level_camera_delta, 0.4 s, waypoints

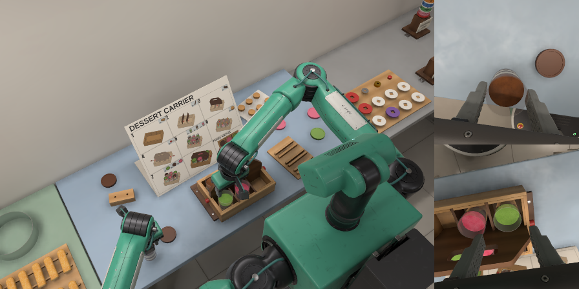R 1 1117 652, -7 99 11, -84 0 -54, 61. L -258 1175 479, -8 99 13, 84 0 54, 53. Base. Camera 1280, -2 80 60, 100 3 0

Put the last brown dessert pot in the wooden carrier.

R525460540498506498500 L585462558499500499494 B500500500
